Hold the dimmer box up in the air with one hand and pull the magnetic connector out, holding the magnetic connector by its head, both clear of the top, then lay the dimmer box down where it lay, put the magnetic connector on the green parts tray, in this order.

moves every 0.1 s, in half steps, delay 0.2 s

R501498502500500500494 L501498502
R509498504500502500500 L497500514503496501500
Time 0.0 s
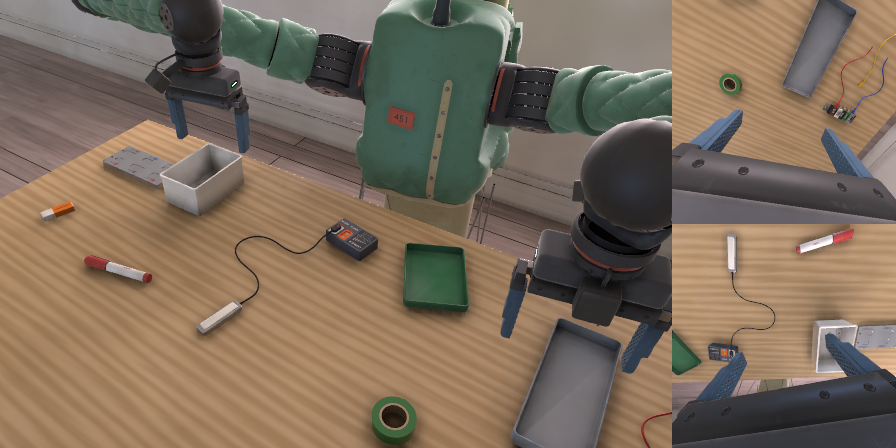C540 R449620447500600500407500537110e377584549 L561615337500600500593500463110e665578407

R521502504500504500483 L491506531508490502500
R535506504500508500500 L482514555514482503500
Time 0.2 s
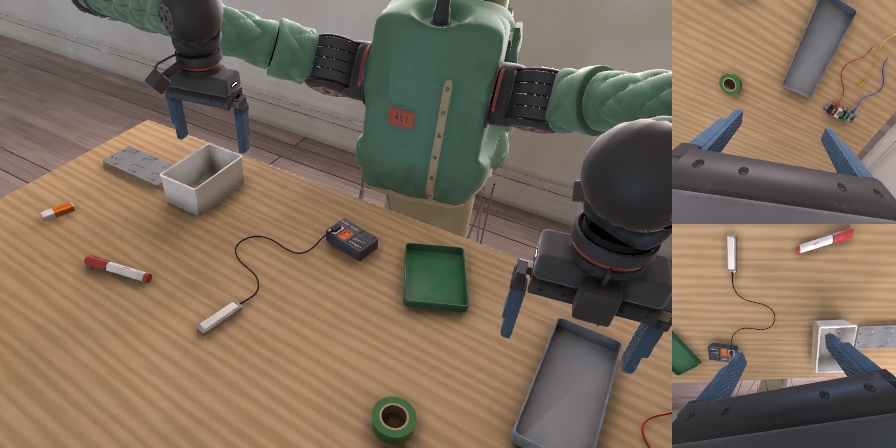C540 R450620447500600500407500538104e377584548 L561615337500600501593500464110e665578407

R548508506500510500489 L474522577519476505496
R555510506500512500500e513482467 L470524589525472506500e500510496
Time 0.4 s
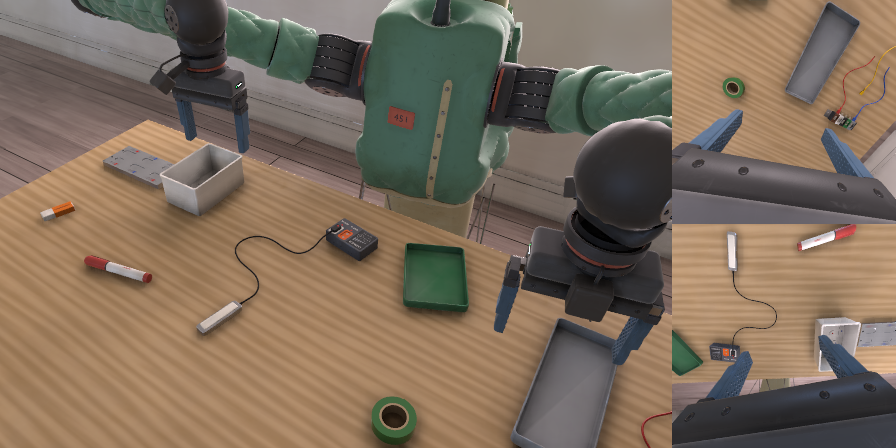C540 R453621447500600500408500540093e377583547 L559617343499600506595503470110e666579407

R557512505500512500489e514478466 L469524591525470506500e501508497
R557512505500512500500 L468524594525470506500e504514495
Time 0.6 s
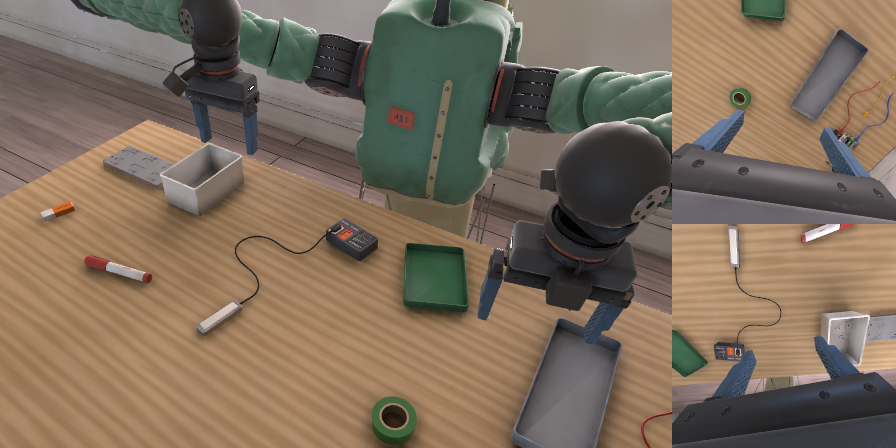C540 R457622448500600500410500543082e378582546 L556619349497599511597506477106e667580407

R555512506500512500489 L465526593525470506497e503518493
R558514507500512500500 L464528595526468505500e503518493
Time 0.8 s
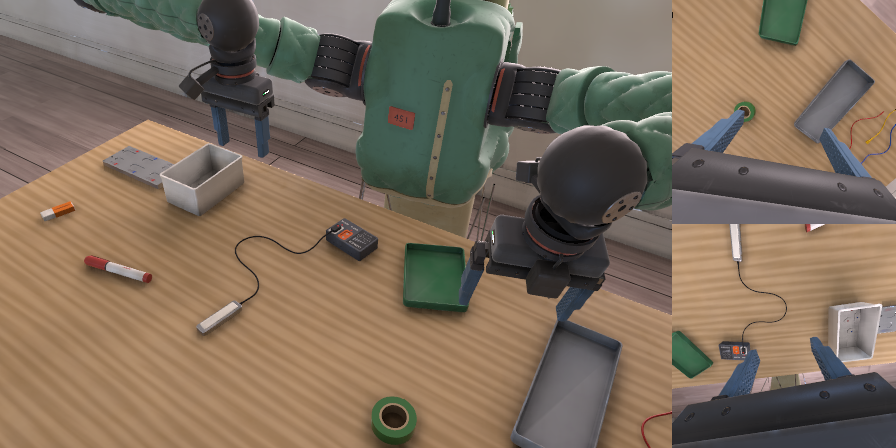C540 R463623448500600500412500547071e380580543 L553622359493598519599509489106e668580407

R557514505499512498490 L463526593526470505500e506518494
R557516505499512498500 L464528595526470508500e509520495
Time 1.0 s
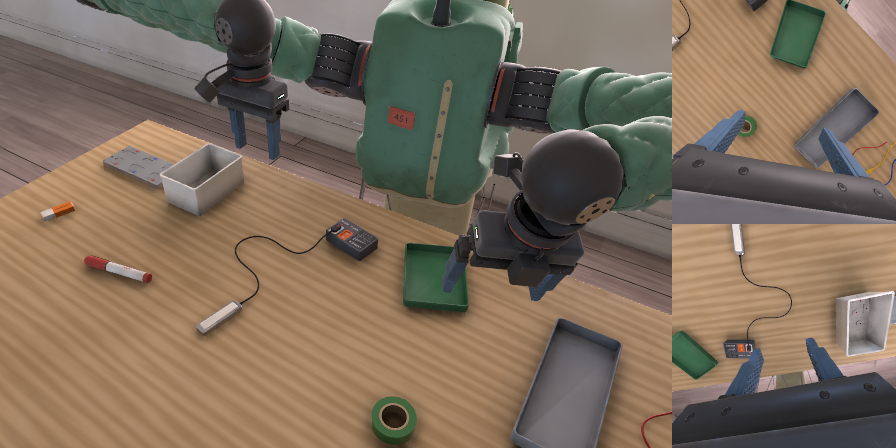C540 R469625449500600500414499551060e381577540 L549625369489596527599511501103e670581407

R554516505500512500489 L464528595526470508495e509522495
R554518505500512500500 L462530596526470508500e509522495
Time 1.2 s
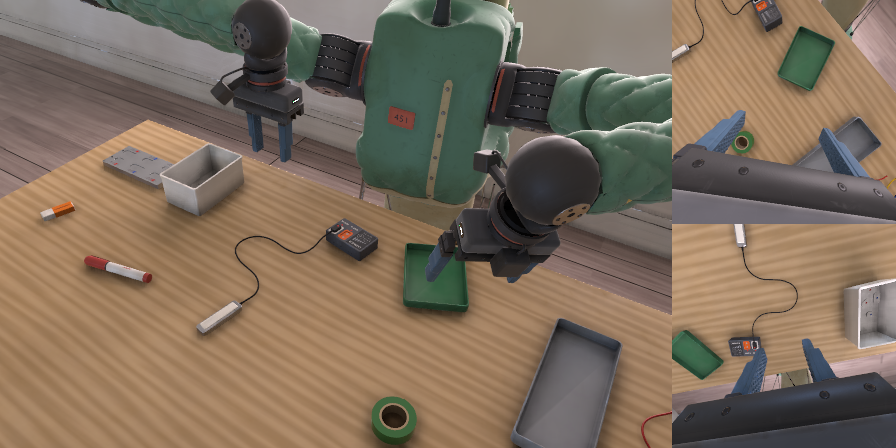C540 R476627449500600500417500556050e384574535 L544629381482592536598513516103e672583407

R555518502500512500491 L459530595525470506500
R552520501500510500500 L460532592526470505500
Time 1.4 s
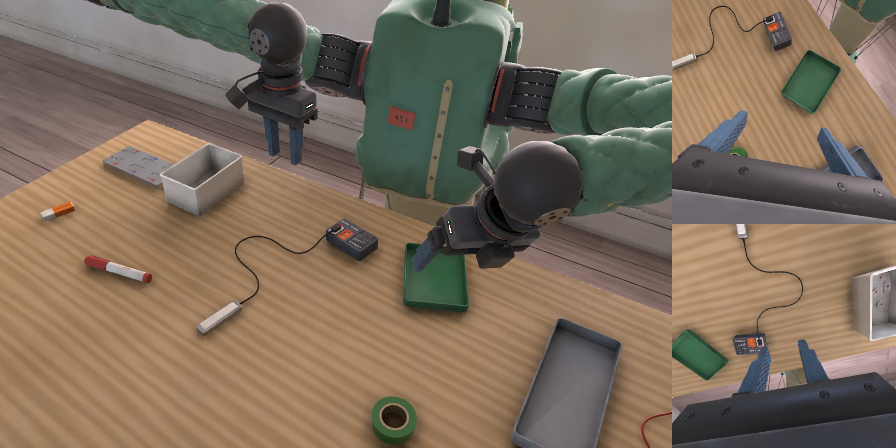C540 R481629449500600500419500559039e385573533 L541632388477589540596513525098e673584408

R552522501499510498492 L458534593526468505495
R551524499499510498500e524488455 L457536594525468506500e502522492
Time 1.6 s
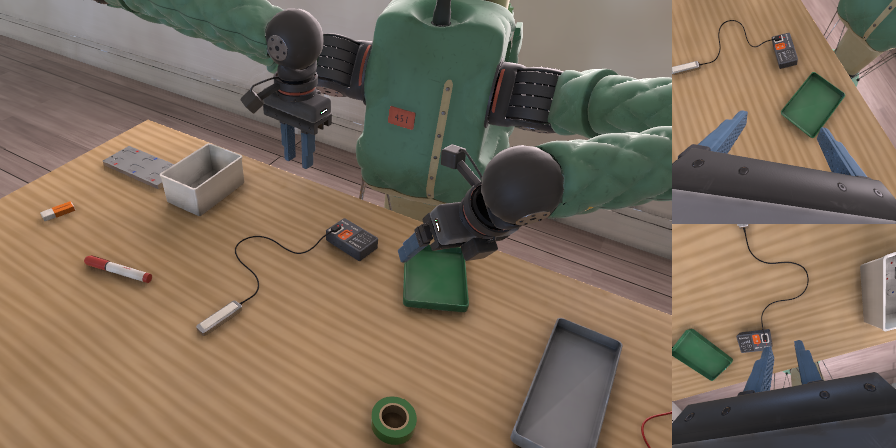C540 R487631449500600500422499562030e388571528 L537635398471585545592512536098e674586408

R549526500500510500496e528486453 L456540597526470508497e499520491
R546528498500508500500e525492452 L456544597524472509500e493522488
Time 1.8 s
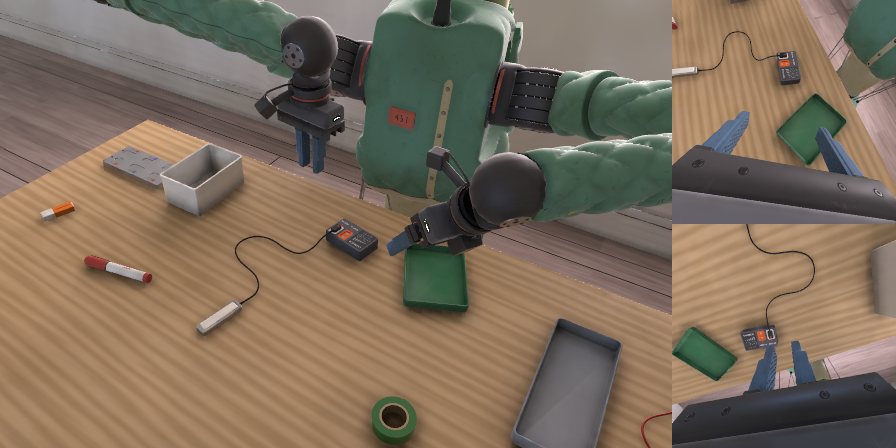C540 R493635449500600500424500566022e391568522 L531641410463578549586509551093e675589407

R536530494500506500500e520500453 L454548594523472507496e485522483
R526526493e514504461 L453550585519474505500
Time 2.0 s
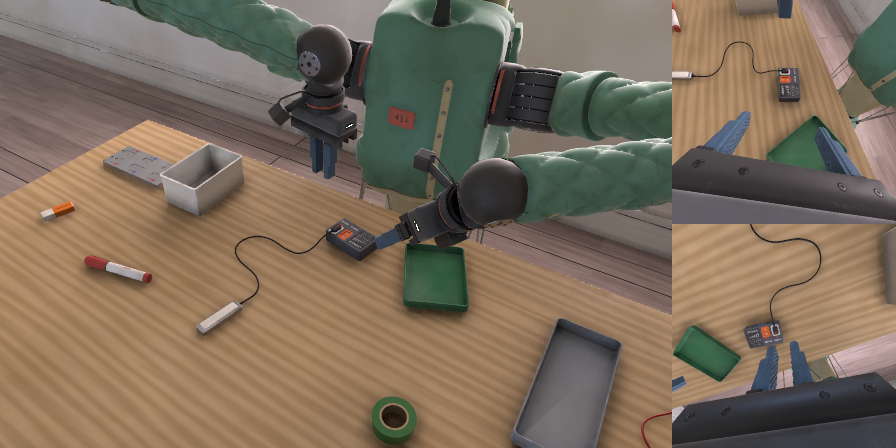C540 R497637449499600500426499568018e393567520 L528644418457574552581507558090e676590407

R514518496e507508473 L457554575516480504500
R506508499e502508485 L466544556511486503500e473536474
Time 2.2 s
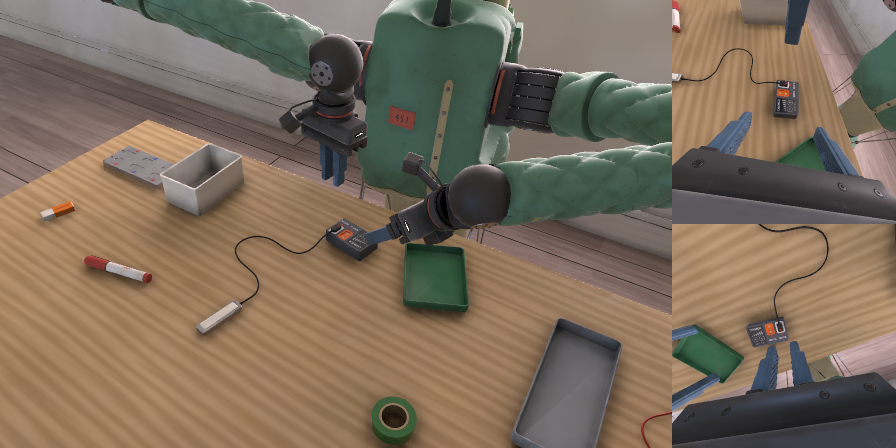C540 R501641447499600501428499569018e396566513 L522651429449568553574503568086e673592405

R501502502 L477532535e479532477
L487520517501498502500e479520485
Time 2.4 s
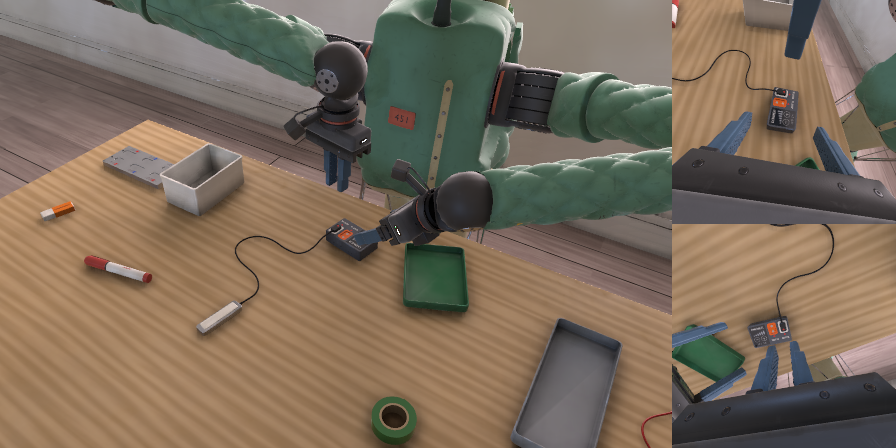C540 R502642447500600501428499569018e397566513 L519655434446566553571500571086e672592404

L495510510
hold
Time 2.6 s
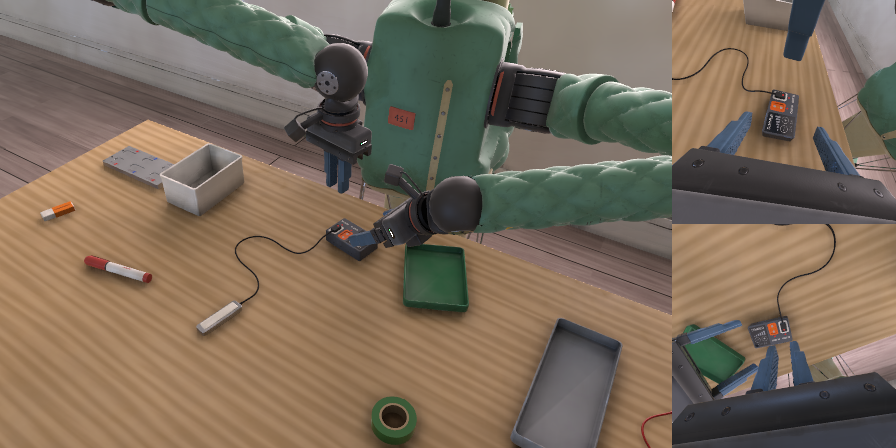C540 R502643447500600500428499569018e397566512 L516659437445565553569500572086e669596402

L499498503
L498498501
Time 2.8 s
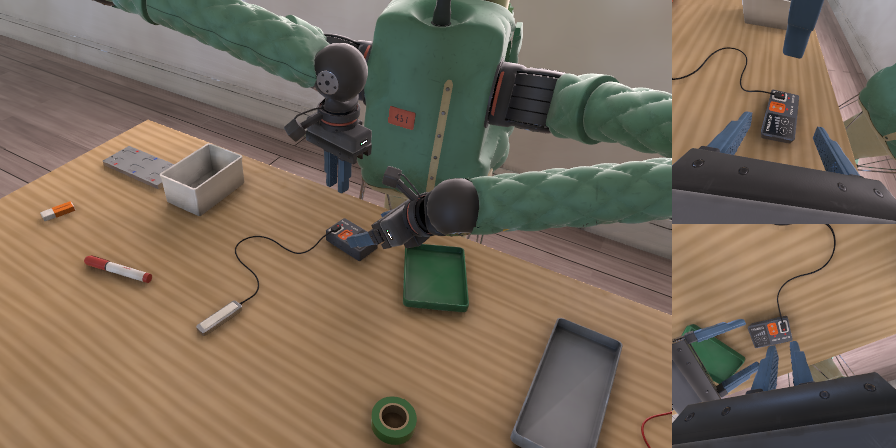C540 R502643447500600500428499569018e397566512 L516660437445565553569500572086e669596401

hold
hold
hold
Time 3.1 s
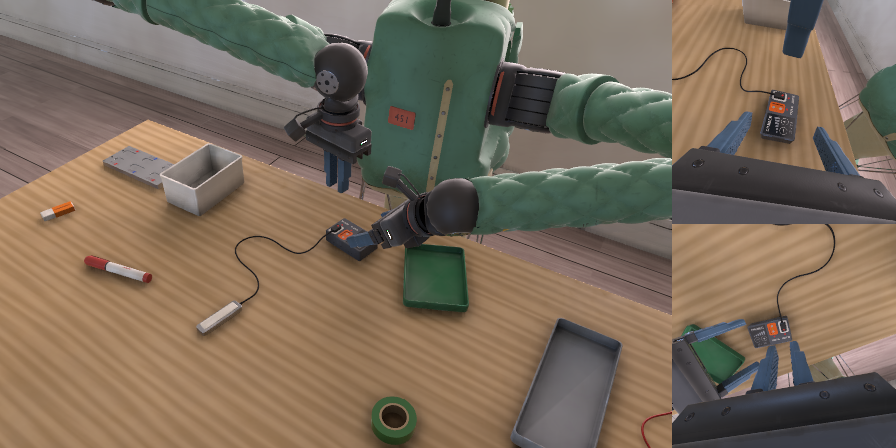C540 R502643447500600500428499569018e397566512 L516660437445565553569500572086e669596401

R501496502
R500494504 L500494504
hold
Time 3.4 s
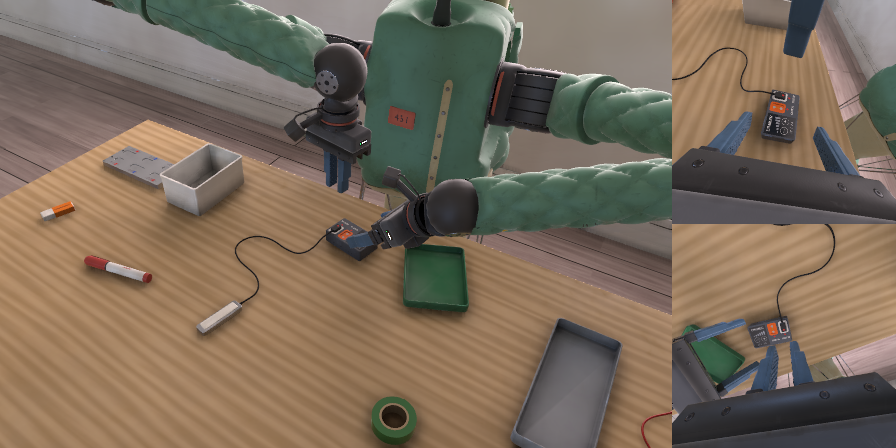C540 R502643447500600500428499569018e397566512 L516660437445565553569500572086e669596401

hold
hold
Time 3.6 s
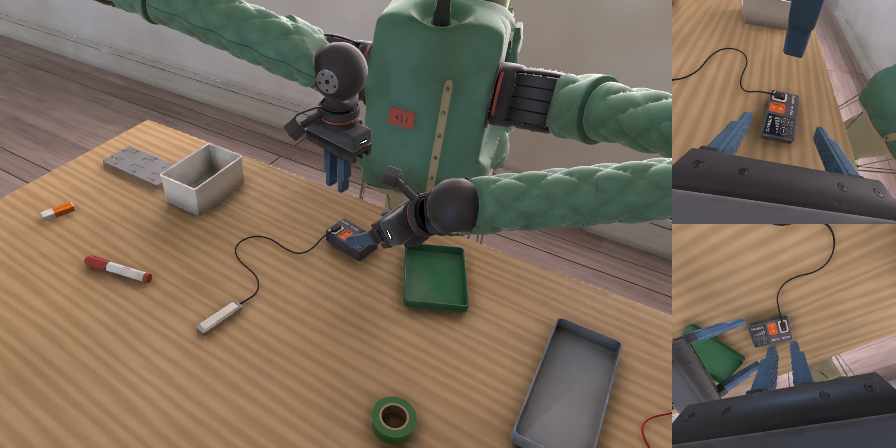C540 R502642447500600500428499569018e397566512 L516659437445565553569500572086e669596401

L494508506500500500497
L487518513
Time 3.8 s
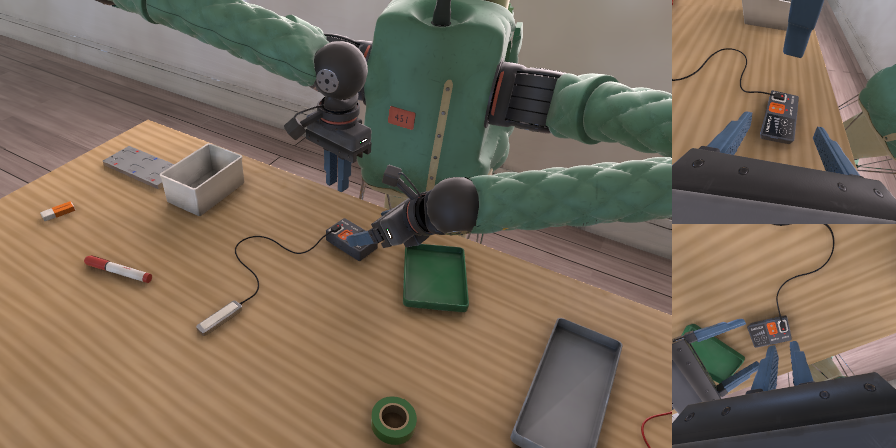C540 R502642447500600500428499569018e397566512 L516659437445565553569500572086e669596401

R498498501499502498500 L483528518
L479532520500500500494
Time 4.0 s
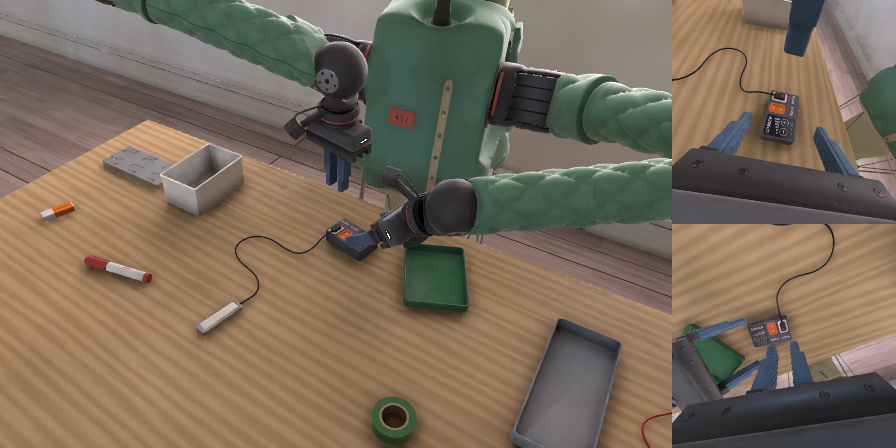C540 R502642447500600500428499569018e397566512 L515661438445564553569500572085e667596400

R498498501 L482532516
R501498502498500501500 L485528514
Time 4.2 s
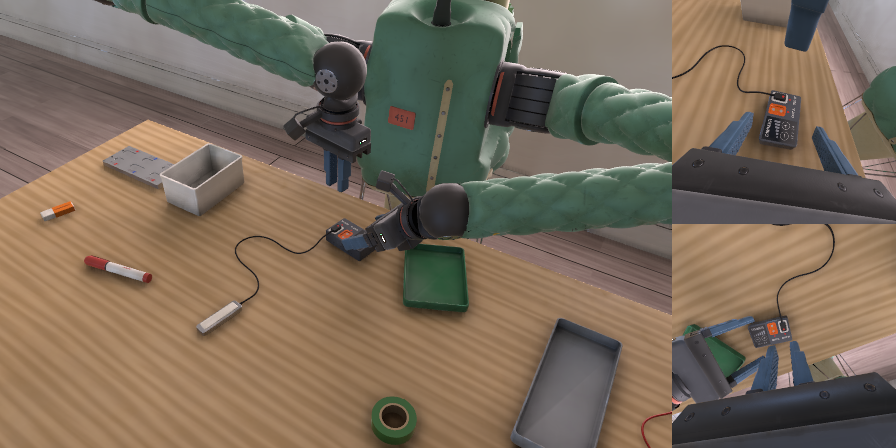C540 R502642447500600500428500570018e396566513 L513665440445564553569500572079e664597399

R501498502 L492518510
L495510508e489502493
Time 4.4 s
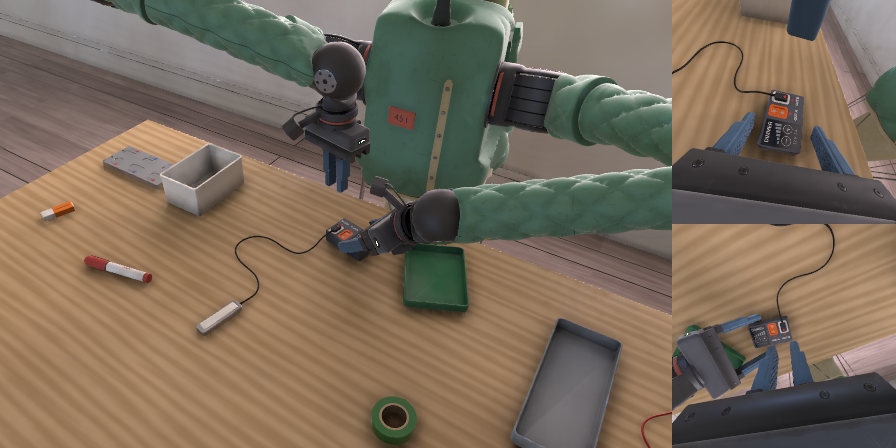C540 R502642447500600500428500570018e396566513 L511668441445564553569500572079e662598398

hold
L499500503500498500497
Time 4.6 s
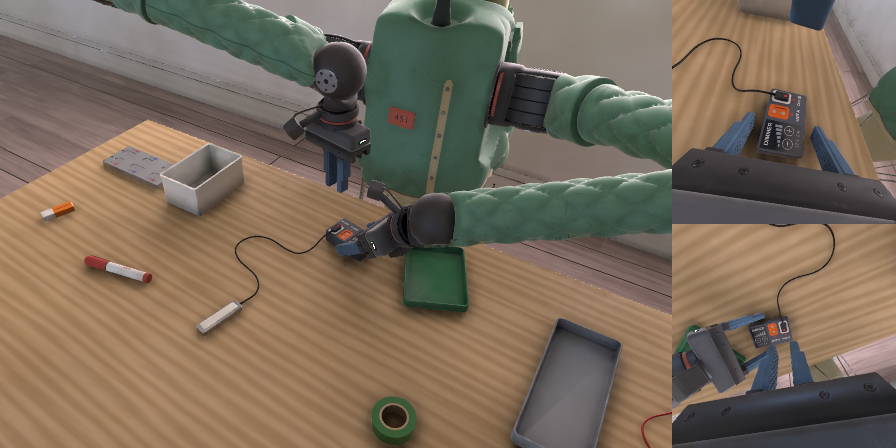C540 R502642447500600499428500570018e397566513 L511670442445564553569500572079e660598397

hold
L501498502500500500500
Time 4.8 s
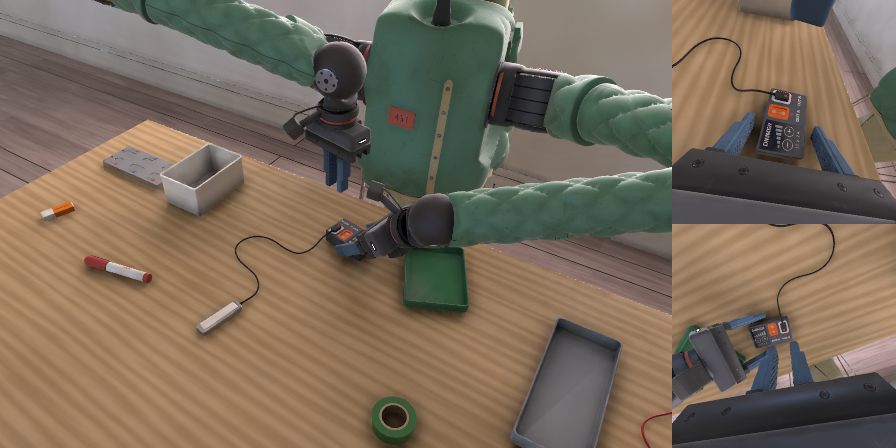C540 R502642447500600499428500570018e397566513 L510670442445564553569500572079e660597397

L501496502500500500460
L501498502500500500460
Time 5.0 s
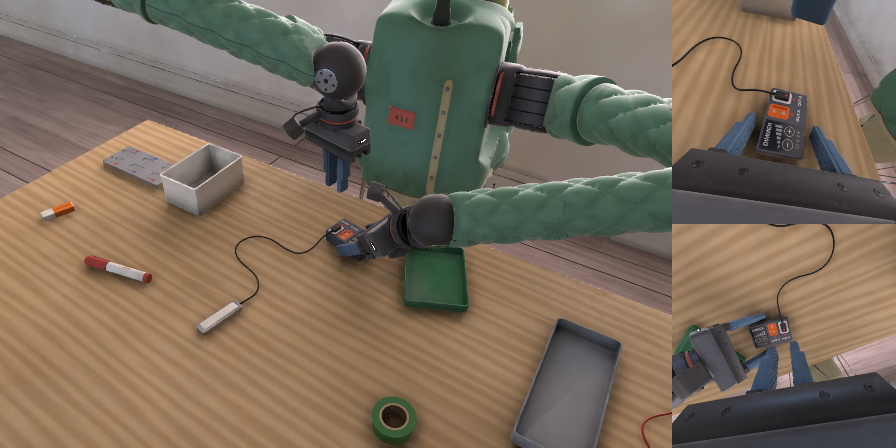C540 R502642447500600499428500570018e397566513 L510670442444564553569500573076e660597397

L499498503500500500460
L499498503500500500490
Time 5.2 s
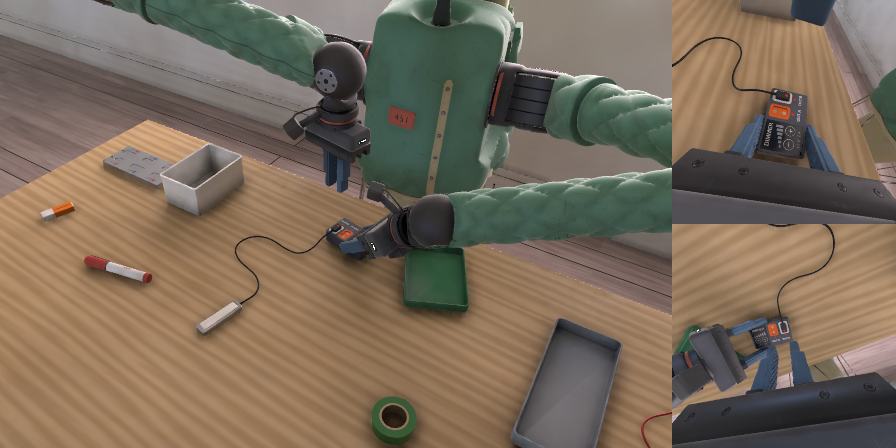C540 R502642447500600499428500570018e397566513 L511670442444564553569500573055e660597397

L499498503500500500490
L501498502500500500490
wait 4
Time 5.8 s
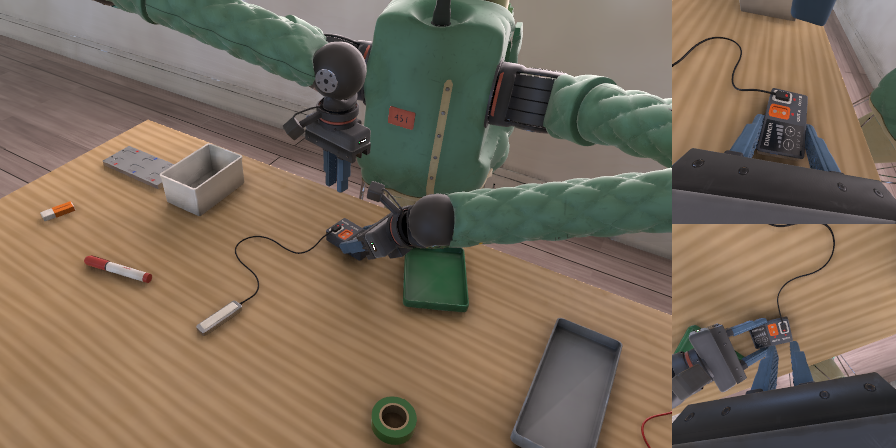C540 R502642447500600499428500570018e397566513 L511670442444564553569500573055e660597397

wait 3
L499480503
L499460503
L501436502
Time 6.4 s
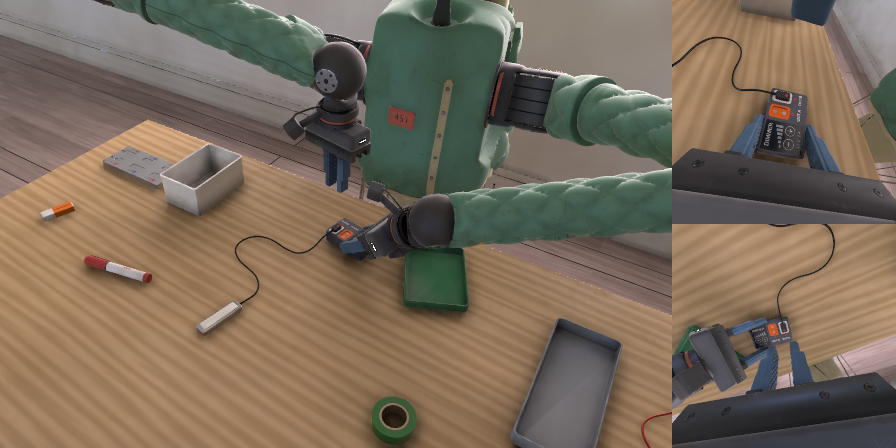C540 R502642447500600499428500570018e397566513 L511670442445564553569500573055e660597397

L501422502
L499432503e505480509
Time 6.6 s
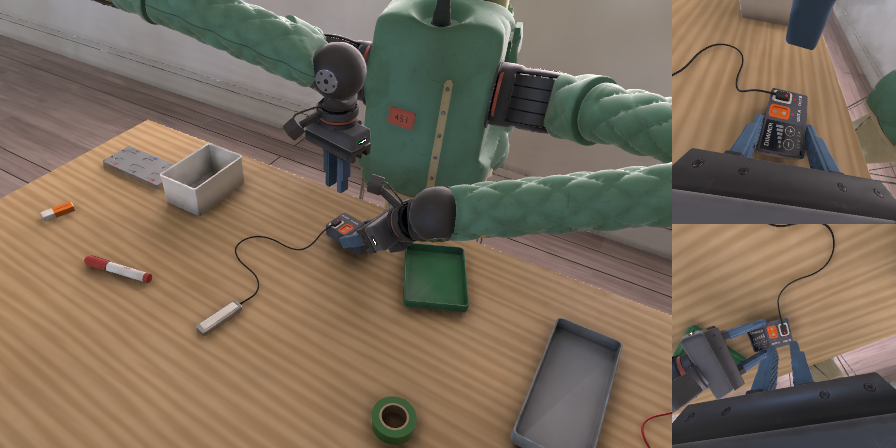C540 R502642447500600500428500570018e397566513 L511665442445564553569500573055e661596398

L499448503e501484506
L499472503
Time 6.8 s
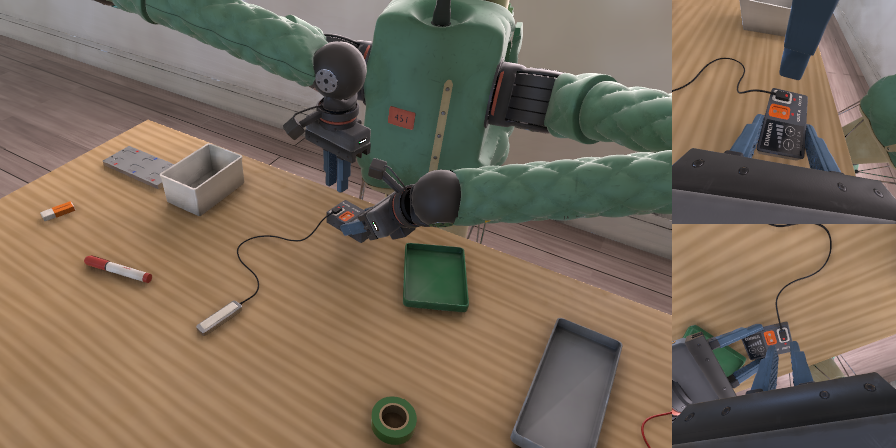C540 R502642447500600499428500570018e397566513 L511655442444564553569500573055e663592400

L498484501
hold
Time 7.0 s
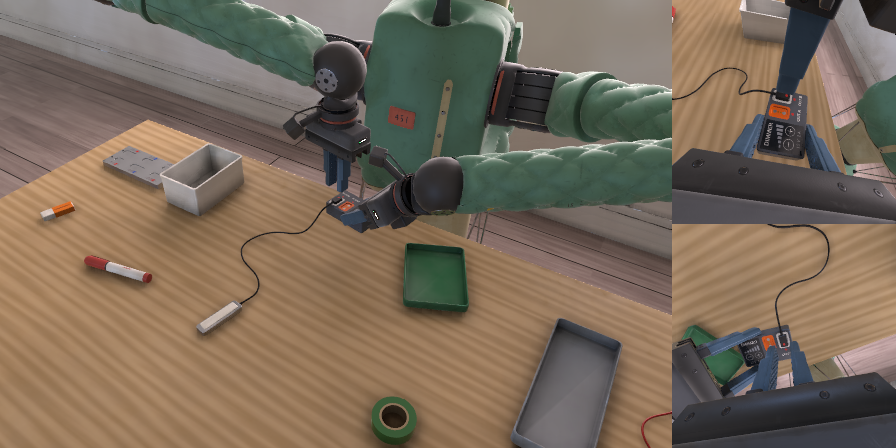C540 R502642447500600499428500570018e396566513 L511652442445564553569500573055e664590401

L501494502
hold
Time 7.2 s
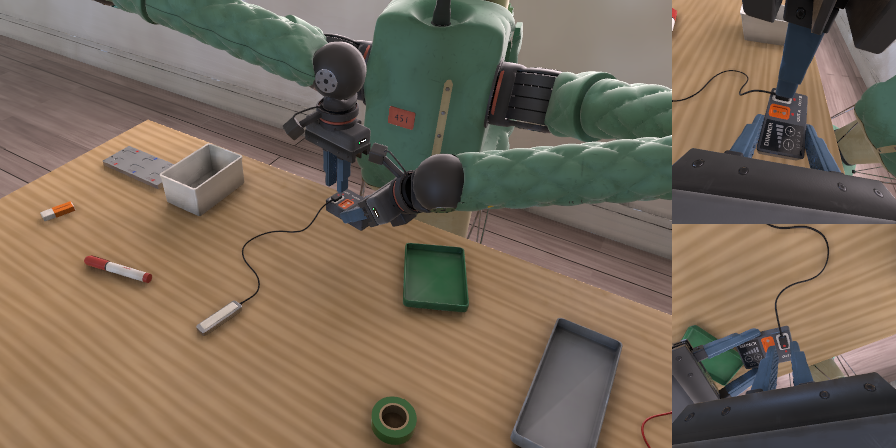C540 R502642447500600500428500570018e397566513 L510651442445564553569500573055e664590401

hold
hold
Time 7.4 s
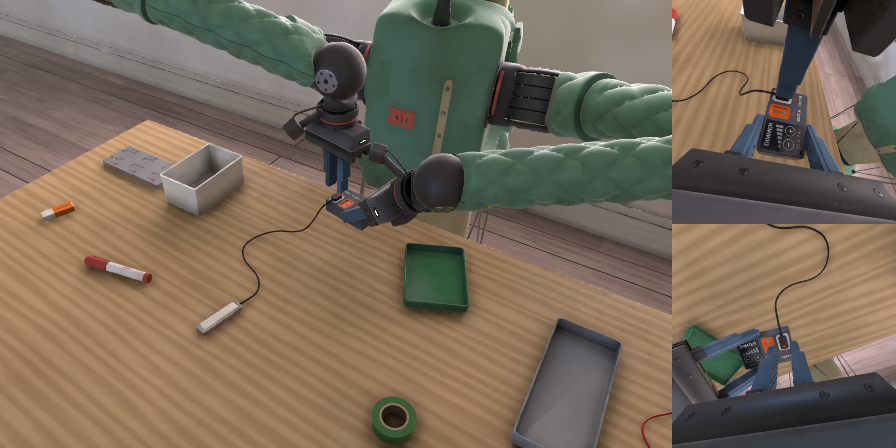C540 R502642447500600499428500570018e397566513 L511651442444564553569500573055e664590401

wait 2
R501506502
R501516502502498499500
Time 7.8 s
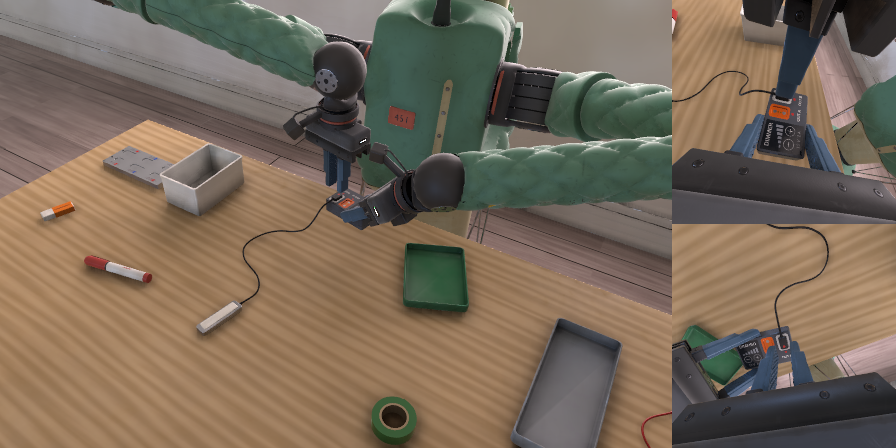C540 R502642447500600499428500570018e397566513 L511651442445564553569500573055e664590401

R500520500
R500520500
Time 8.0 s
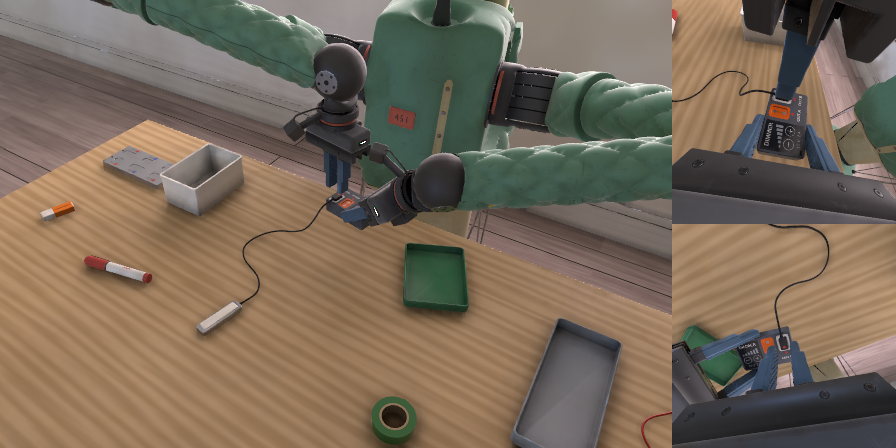C540 R502644447500600500428500569018e396567512 L511651442444564553569500573055e664590401

R501514502
R502510503
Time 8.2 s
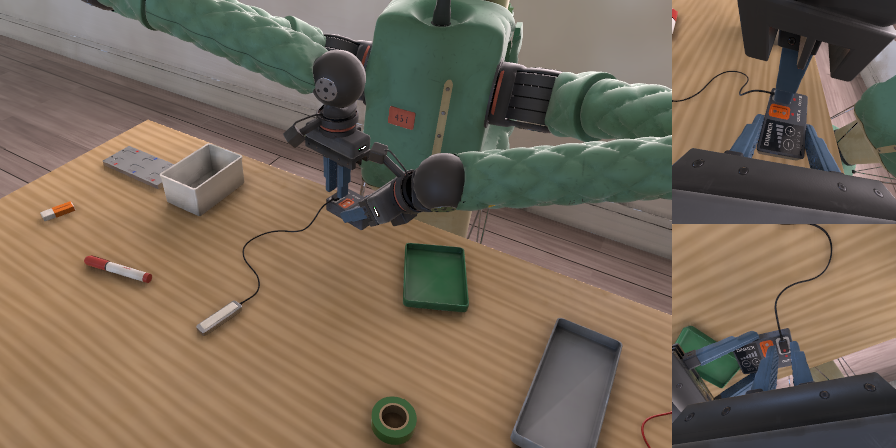C540 R502646447500600500427500569018e396568511 L511651442445564553569500573055e664590401

hold
hold
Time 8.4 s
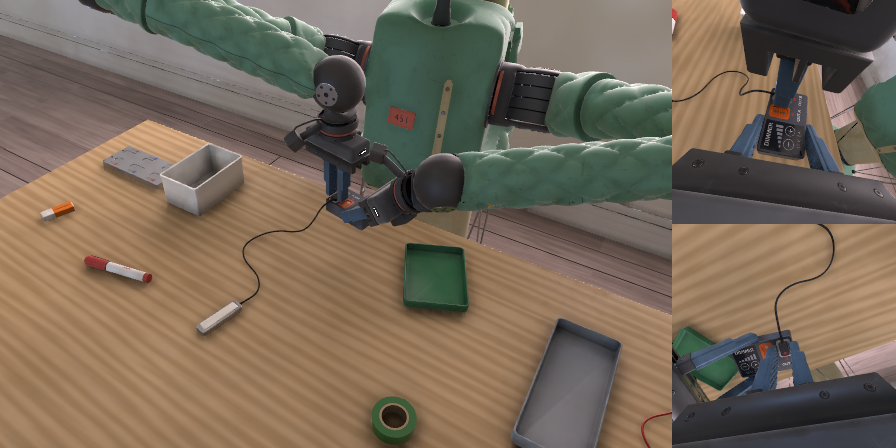C540 R502647447500600500427500569018e396569510 L511651442445564553569500573055e664590401

R498496501500500500482
hold
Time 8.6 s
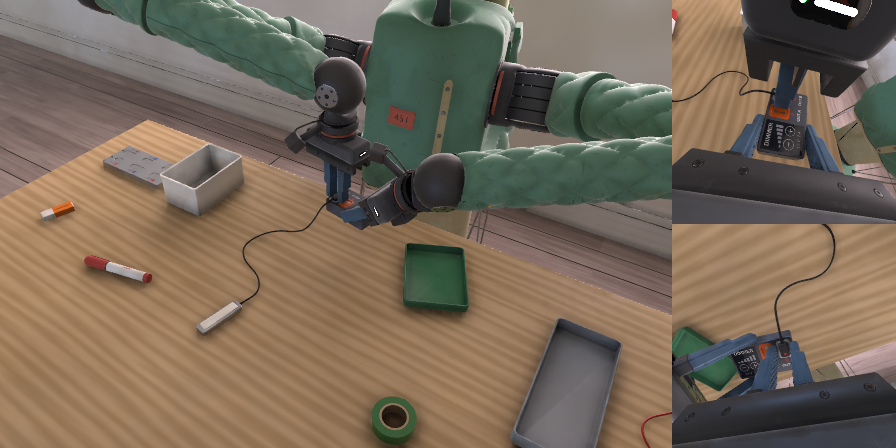C540 R502648447500600500427500569018e396569510 L511651442445564553569500573055e664590401

hold
hold
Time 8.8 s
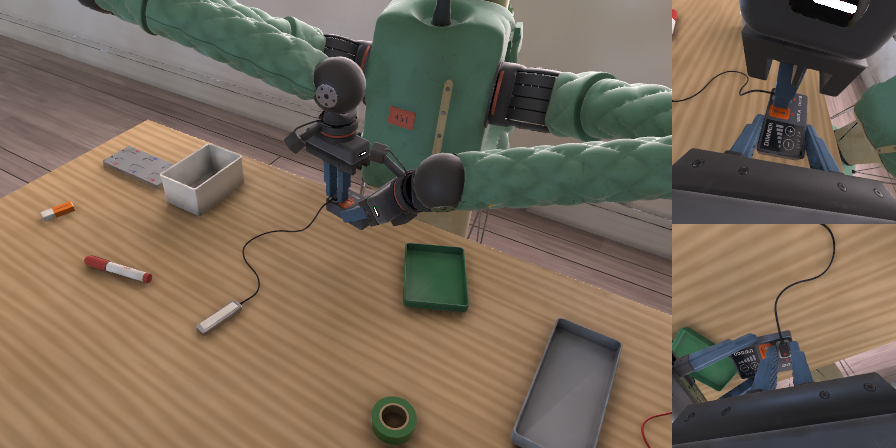C540 R502648447500600500427500569018e396569510 L511651442445564553569500573055e664590401

hold
hold
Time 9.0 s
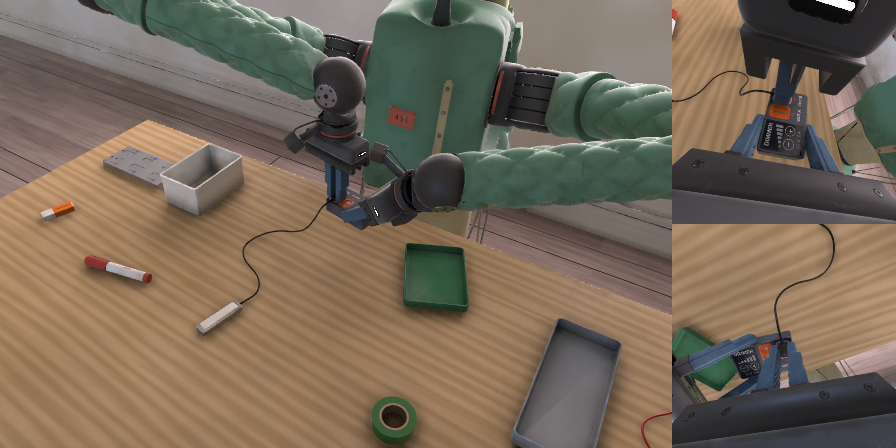C540 R502648447500600501427500569011e396569510 L511651442445564553569500573055e664590401

hold
R501494502
R501488502
R501478502e502494503
R500470504
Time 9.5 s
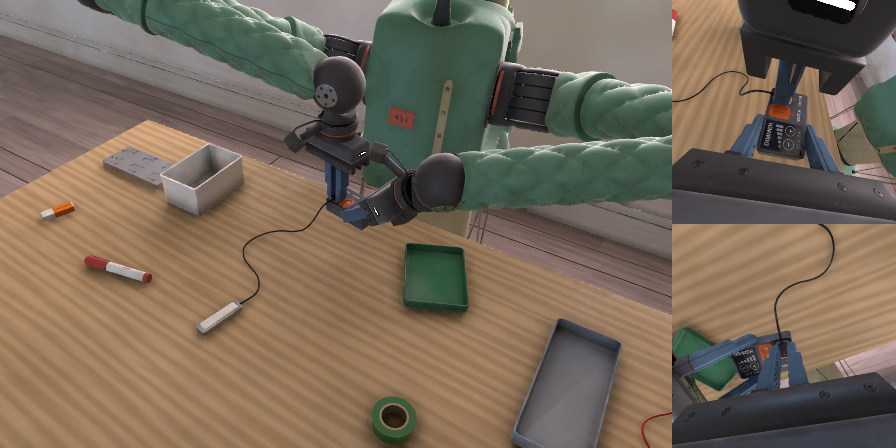C540 R502648447500600501428500569011e396569510 L511651442444564553569500573055e664590401

R500468504
R501470502
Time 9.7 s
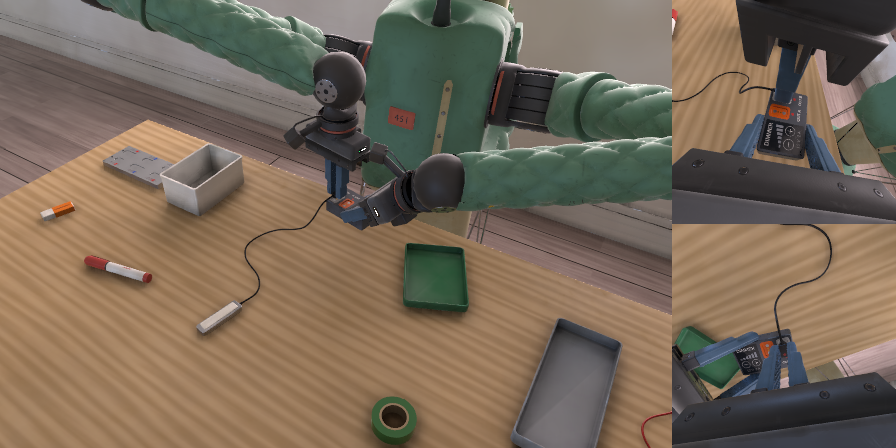C540 R502645447500600500428500569011e396568511 L511651442444564553569500573055e664590401

R500480500
hold
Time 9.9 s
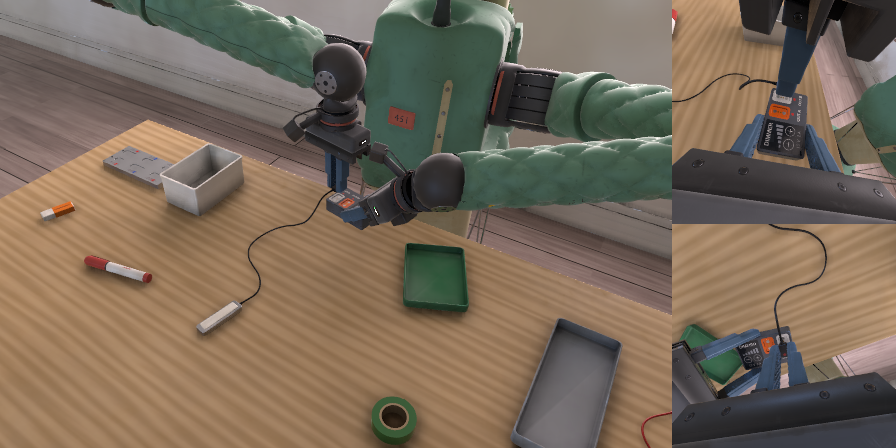C540 R502641447500600500428500569011e397566513 L511651442444564553569500573055e664590401

hold
hold
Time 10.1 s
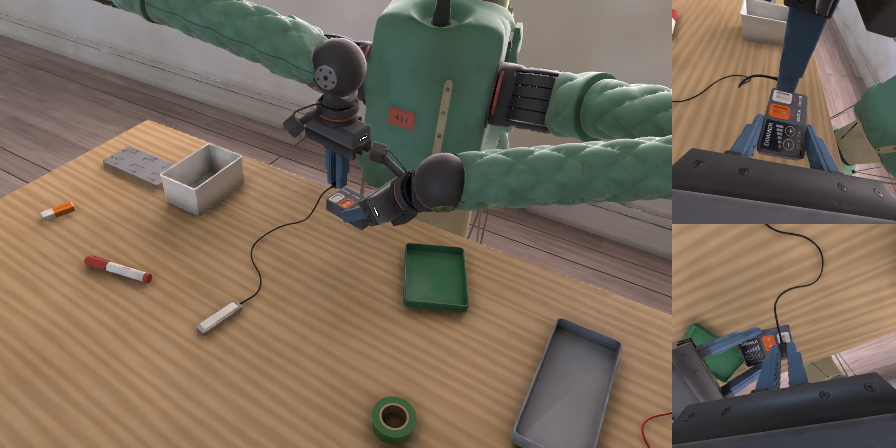C540 R502640447500600501427500569011e397566513 L511651442444564553569500573055e664590401

L499516503
L499536503
L499554503
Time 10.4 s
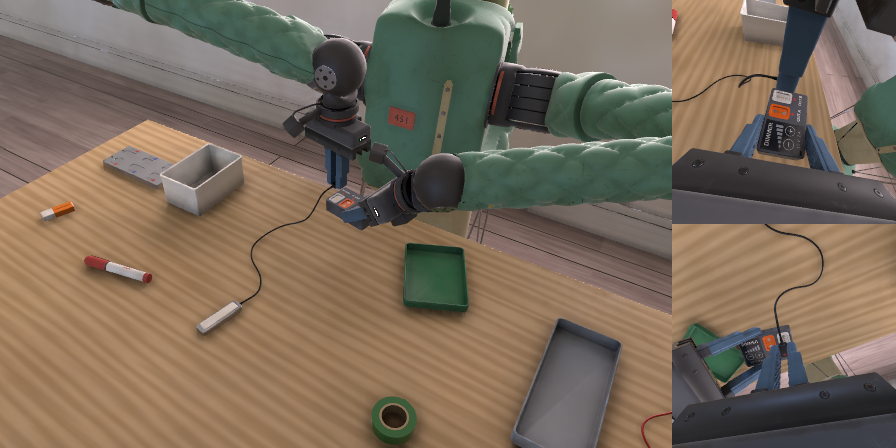C540 R502640447500600501428500569011e397566513 L511651442444564553569500573055e664591401

L501562502e485530483
L501558502
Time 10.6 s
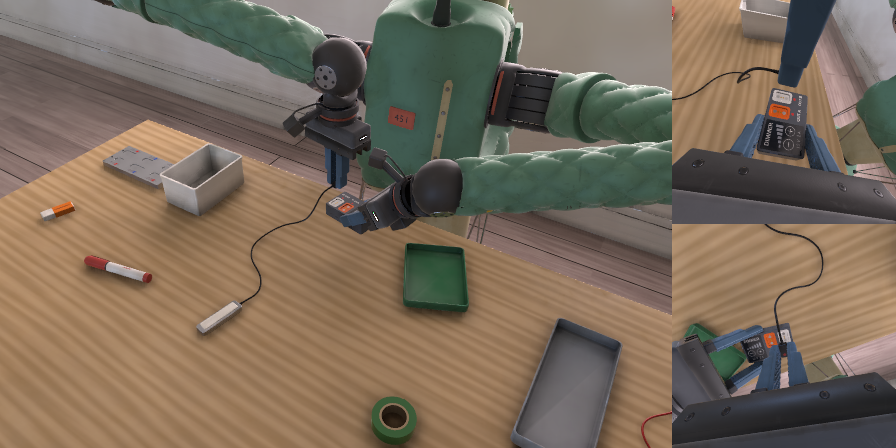C540 R502640447500600500428500569011e397566513 L510656442444564553569500573055e663593399

L501546502
L502530503
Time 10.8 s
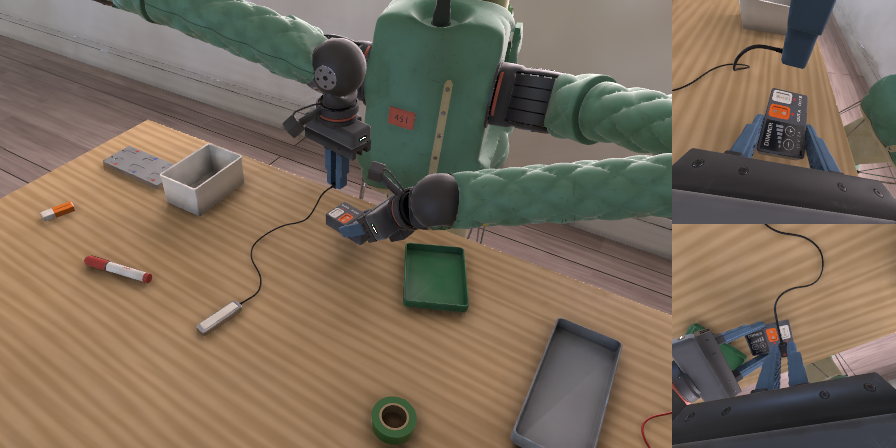C540 R502640447500600501427500569011e397566513 L510664442444564553569499573055e661596398

L502518503500500500523
hold
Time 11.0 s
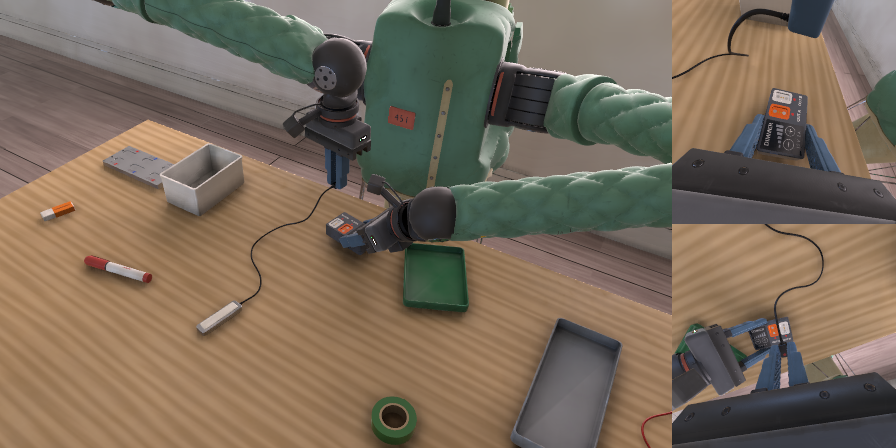C540 R502641447500600501427500569011e397566513 L510668442444564553569500573055e661598397

hold
hold
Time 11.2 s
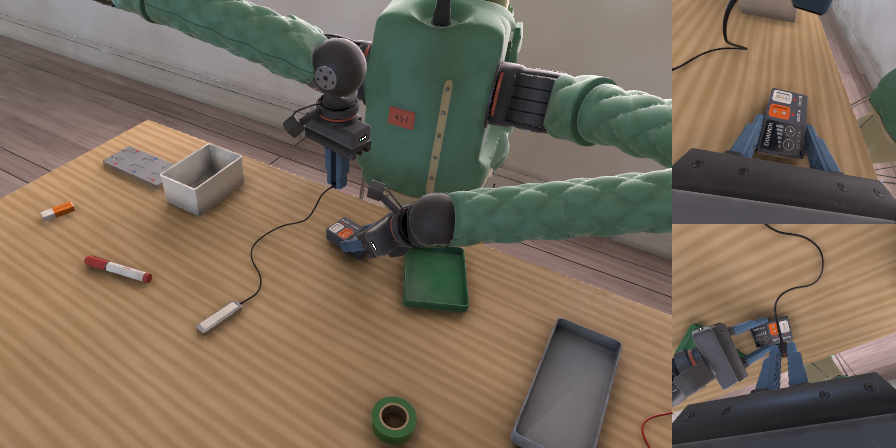C540 R502640447500600501427500569011e397566513 L511670442444564553569500572055e661598397

hold
hold
